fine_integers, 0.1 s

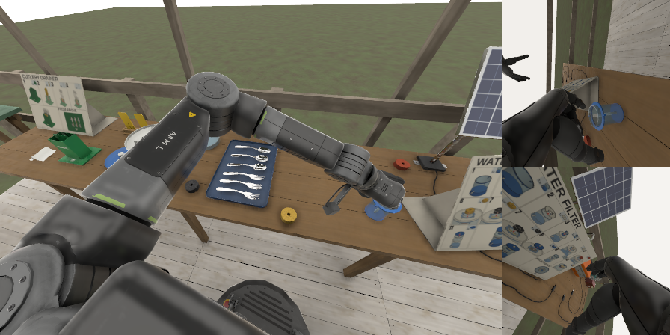R 500 -619 320, 7 -64 -76, 99 10 0, 96, tips 15 -12 123, 21 106 124, 4 106 125, -13 107 122, -28 104 102. L 479 -178 148, 61 -15 -78, 25 97 0, 55, tips 15 1 125, 15 -95 126, 6 -43 74, -10 -41 66, -21 -39 59. Base. Head 24 45. Camera 97 30 575, 60 29 -75, 40 -91 -3
49979,-61934,31994,17073,18919,-6235,9600,1505,-1206,12306,2108,10568,12423,398,10634,12532,-1252,10669,12162,-2813,10438,10222,47902,-17799,14753,3099,24462,-1061,5524,1516,111,12454,1458,-9497,12569,618,-4331,7393,-971,-4059,6571,-2145,-3948,5920,0,0,0,4173,7857

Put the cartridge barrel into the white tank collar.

49964,-61936,31991,17072,18909,-6230,9600,1492,-1200,12307,2112,10562,12425,393,10631,12533,-1256,10666,12164,-2815,10434,10224,49098,-22424,13731,3617,24292,-1268,5558,1523,92,12457,1462,-9500,12570,619,-4318,7337,-976,-4058,6584,-2116,-3940,5861,0,1,0,4173,7857
